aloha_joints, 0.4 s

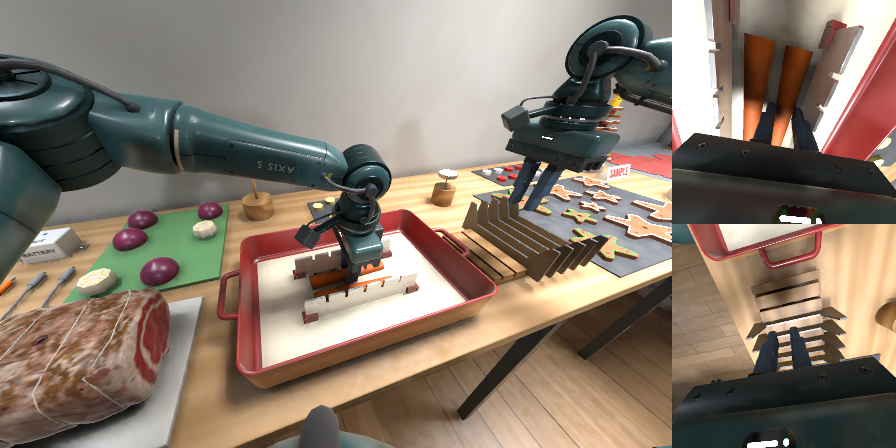R joints 126 60 -105 90 -72 106 -74, 449 -356 150, 1 1 -100, 97 26 1, 18. L joints 116 4 -108 93 -72 76 8, 423 -47 20, 14 4 -99, 96 25 14, 23. Torso joints 252. Base. Head -3 34. Camera 118 -5 338, 82 -5 -56, -5 -100 0
[2.025, 0.066, -1.881, 1.619, -1.262, 1.318, 0.146, 0.21, 2.203, 1.042, -1.826, 1.570, -1.249, 1.856, -1.294, 0.16, 0.252, 0.000, 0.000, 0.000, -0.055, 0.600]

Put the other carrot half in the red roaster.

[2.020, 0.058, -1.882, 1.609, -1.264, 1.316, 0.145, 0.17, 2.202, 1.041, -1.826, 1.569, -1.249, 1.855, -1.295, 0.16, 0.252, 0.000, 0.000, 0.000, -0.054, 0.600]
